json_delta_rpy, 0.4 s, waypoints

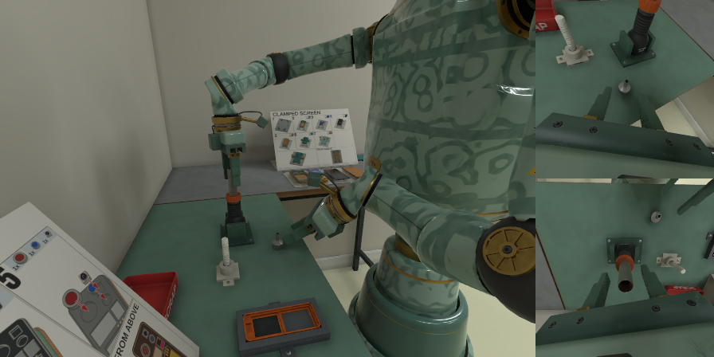R 475 -68 165, -1 1 -100, -39 92 1, 55. L 331 18 52, 68 -35 -64, -46 -89 0, 46. Base. Camera 400 539 374, -2 -94 -33, -100 3 -2

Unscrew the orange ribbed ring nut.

{"right": {"position": {"x": -0.5, "y": 0.1, "z": -45.5}, "rotation": {"roll": 0.1, "pitch": -0.2, "yaw": 0.0}}, "left": {"position": {"x": -6.6, "y": 3.2, "z": 7.2}, "rotation": {"roll": 0.0, "pitch": -0.1, "yaw": 0.1}}, "base": {"forward": -0.1, "left": 0.0, "turn_left": 0.0}}
